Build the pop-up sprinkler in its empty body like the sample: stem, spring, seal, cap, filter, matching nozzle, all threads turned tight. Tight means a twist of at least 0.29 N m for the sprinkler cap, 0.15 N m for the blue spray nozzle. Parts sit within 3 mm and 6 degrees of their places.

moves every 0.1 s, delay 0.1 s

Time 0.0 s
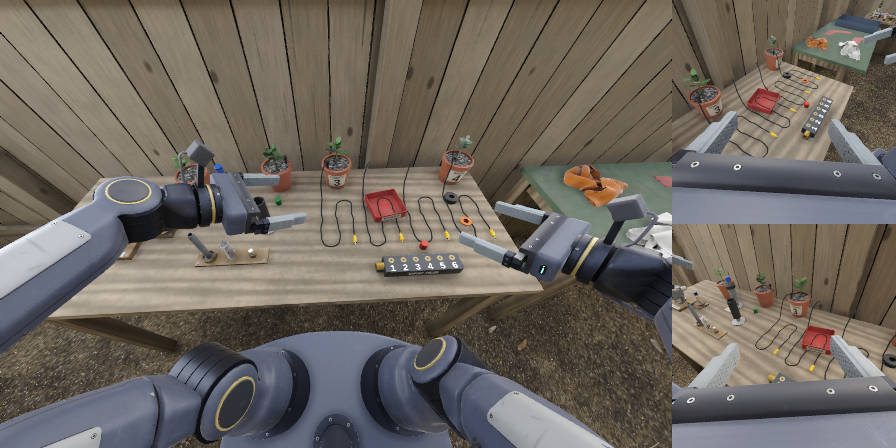C553 R569584317444536575580499560110e547535225 L477581329577541549553502415110e413543226 E499552

hold
L494504501501500502500
L483510504502499504490
L470517509503498506500
L460523514502497508486
L453526517501495509500
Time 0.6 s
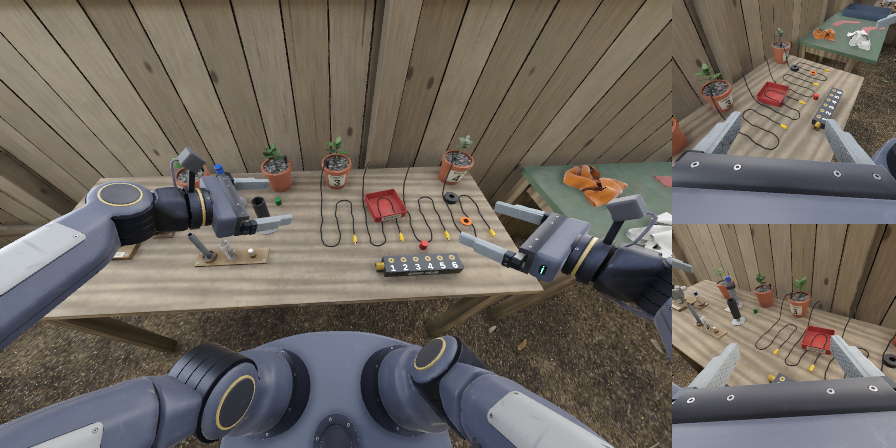C553 R569584317444536575580499560110e547535225 L466588333572545553555509417089e414542227 E499552

L451526517499495508491
L451525515497494507500
L449526513495493507490
L448526510494493507500
L448525508493492506490
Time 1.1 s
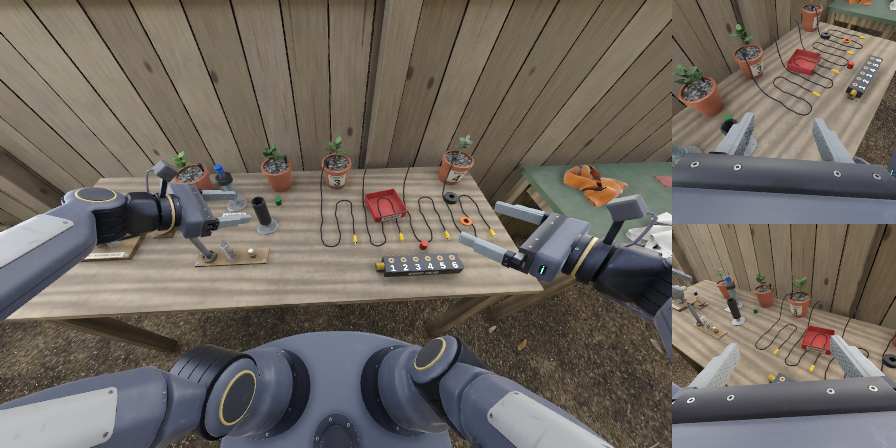C553 R569584317444536575580499560110e547535225 L442601340561556557561512422070e417539234 E499552

L449524504492491505500
L447525501491489505490
L448524498490487505500
L450524496489486504496
L454523494489485504500
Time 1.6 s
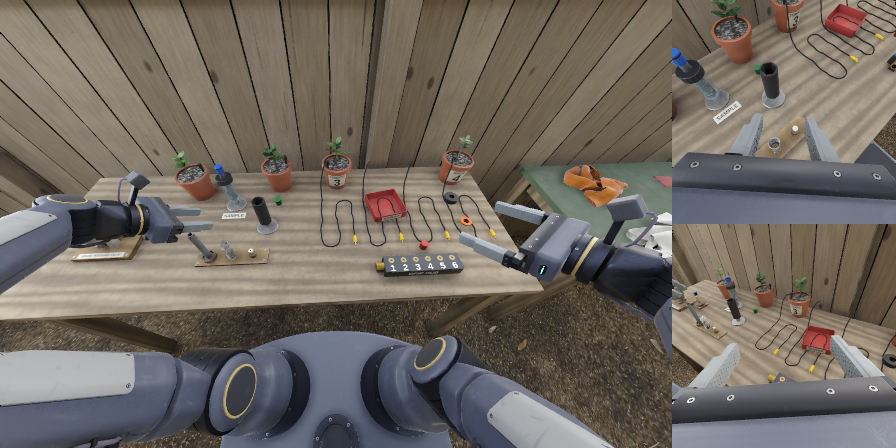C553 R569584317444536575580499560110e547535224 L414614341544570556575507434046e420535247 E499552

L458522493489485504500
L466520493490484503500
L473518495490483503500
L479517497490483503500
L484516499491483503500
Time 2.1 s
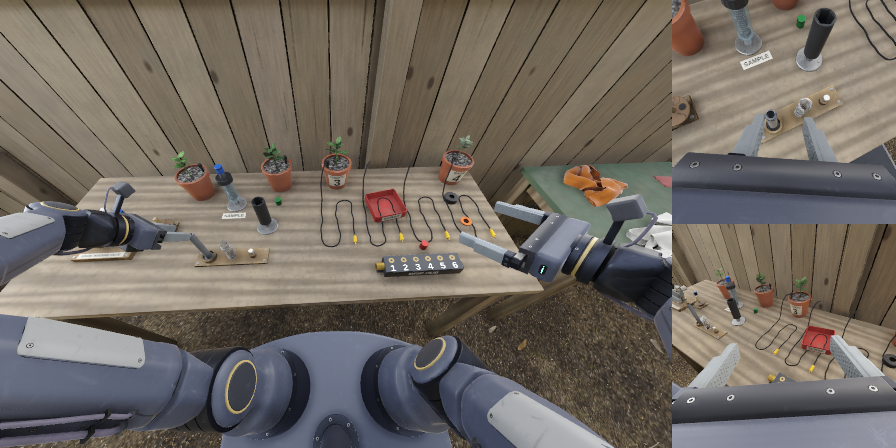C553 R569584317444536575580499560110e547535224 L395625338524582551590500457046e420535255 E499552

L490514501493485503500
L496510501495489502500
L499505501497494501500
hold
L500500500
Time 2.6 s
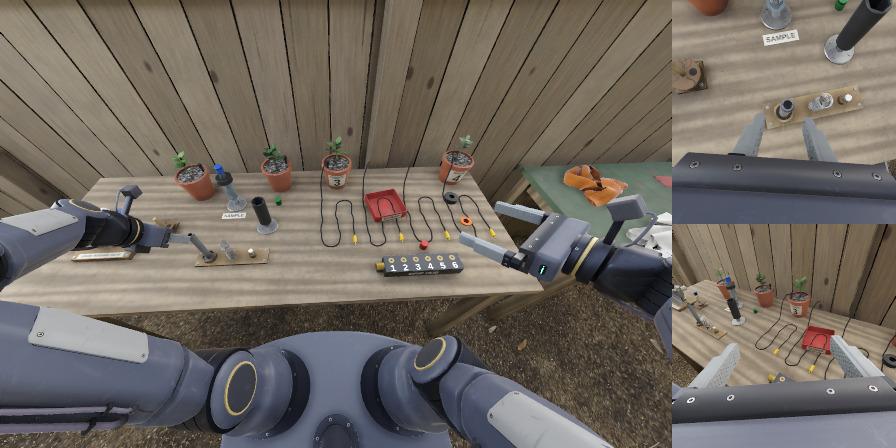C553 R569584317444536575580499560110e547535224 L391631339512588546597500476046e421535258 E499552

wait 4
L501499499
hold
hold
L501500500500499500500
L504505504
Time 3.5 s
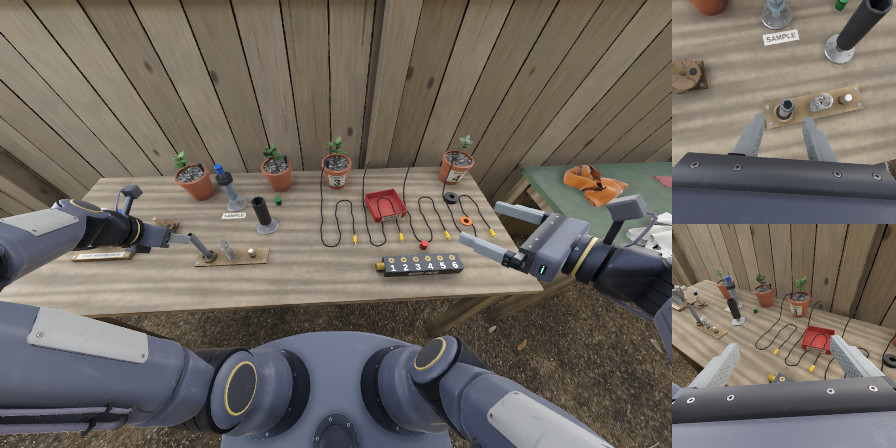C553 R569584317444536575580499560110e547535224 L391631339512588546597500476046e421535258 E499552

L506511509
L506519512
L505523513
L504520510
L502514506
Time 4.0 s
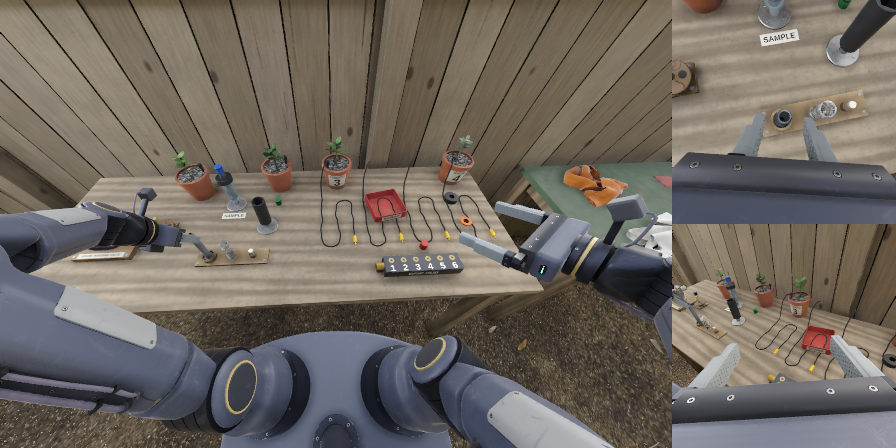C553 R569584317444536575580499560110e547535224 L393638344511588546597500477046e421536267 E499552

L501507503
hold
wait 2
L500499499500500500466
hold
hold
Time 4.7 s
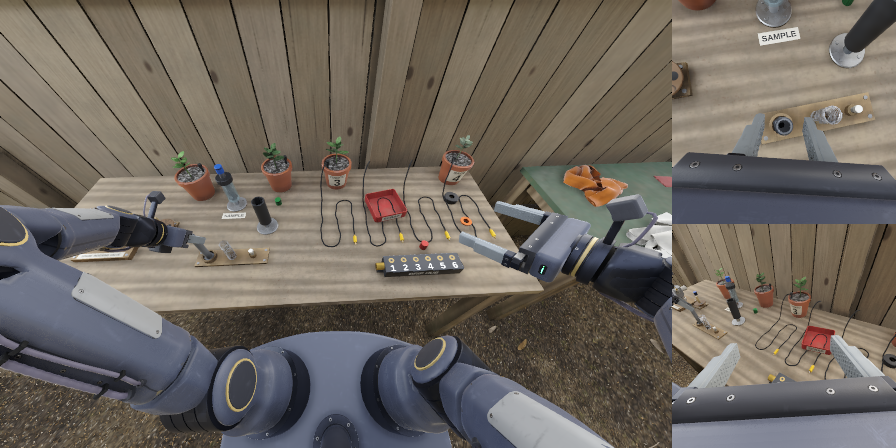C553 R569584317444536575580499560110e547535224 L394642345511588546597500477046e420537272 E499552

hold
hold
hold
hold
hold
L500494500500500500504
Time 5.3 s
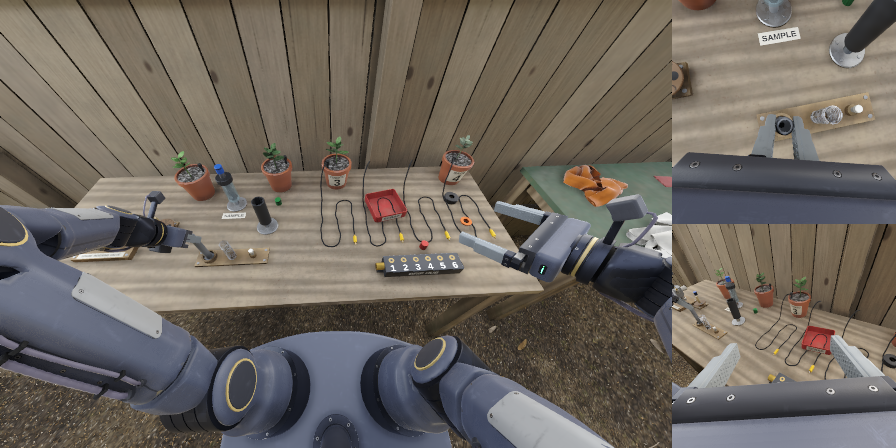C553 R569584317444536575580499560110e547535224 L394642345511588546597500477019e420537272 E499552

L500486500
L501477502500499500500
L502471506500498499500
L505467514499497499500
L510464526499497499500
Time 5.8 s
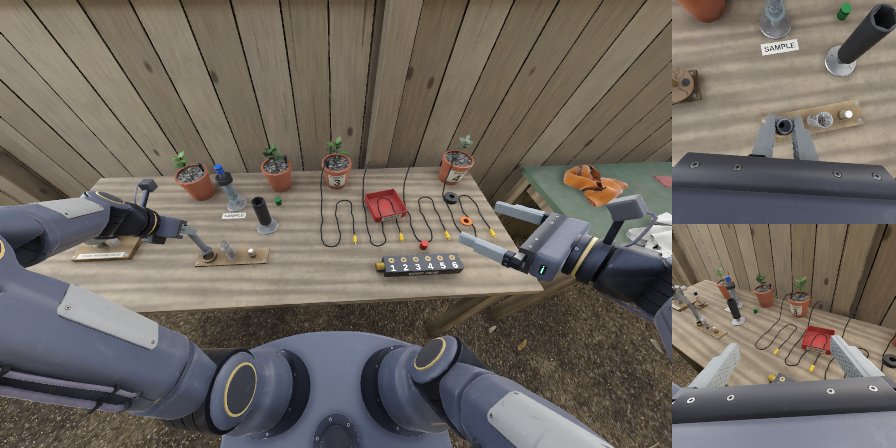C553 R569584317444536575580499560110e547535224 L394632347511588546598499479019e421536267 E499552

L517466532499498499500e510498509
L524469533500498499500
L531469530
L535470523500500500500
L538470516501502500500
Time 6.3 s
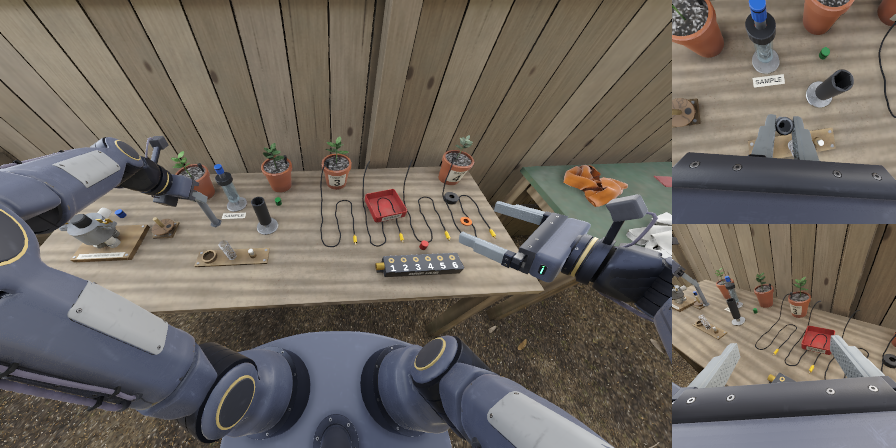C553 R569585317444536575580499560110e547535224 L408613364510589545598498482019e427534269 E499552

L541469512501503501500
L535472508501503502500
L525478507501503502500
L515486504
L506494502
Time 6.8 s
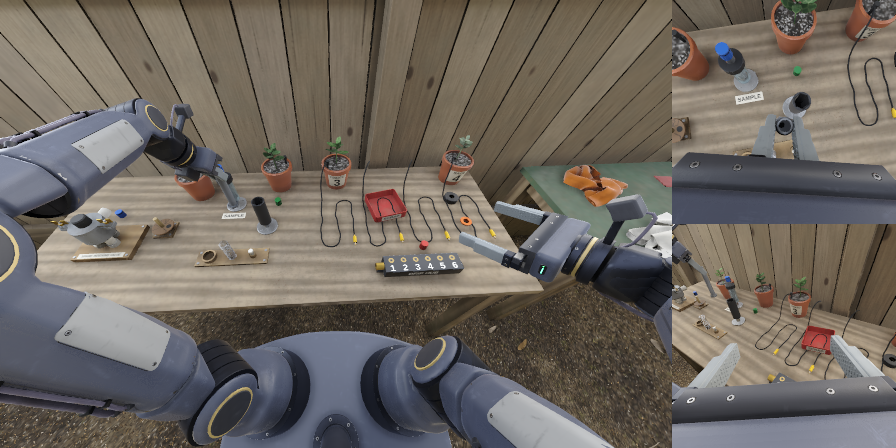C553 R569585317444536575580499560110e547535224 L423601369510588546597500478019e428533266 E499552

hold
L500500499
hold
hold
L508502507
L517504515
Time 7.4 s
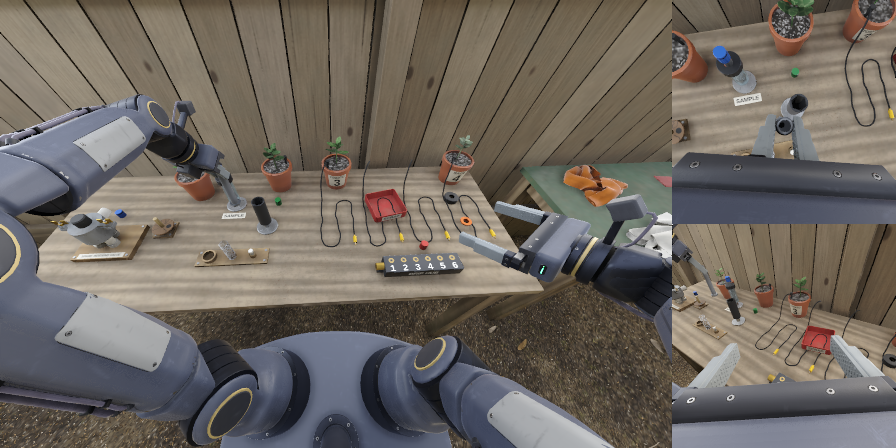C553 R569585317444536575580499560110e547535224 L424601370510588546597500478019e429533266 E499552

L524507521
L525508522501501500500
L520511517
L511512509
L505511503
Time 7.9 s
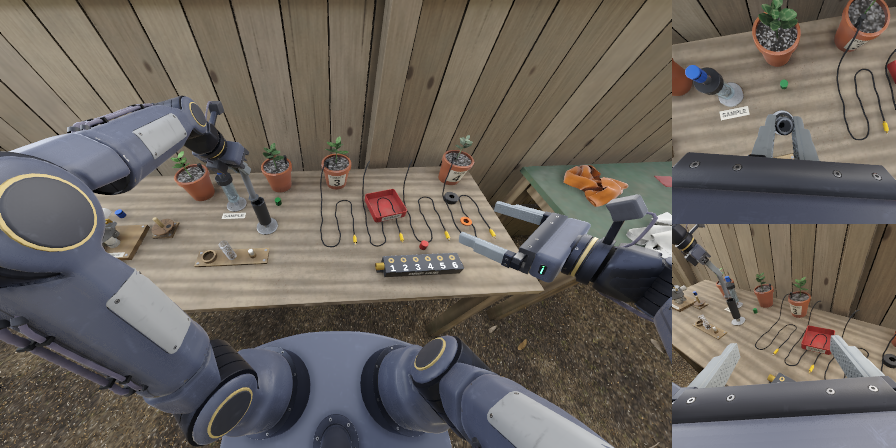C553 R569585317444536575580499560110e547535224 L435607380511588546597500477019e436534277 E499552

L501510500
L499509499
L499508498
L500504499
hold
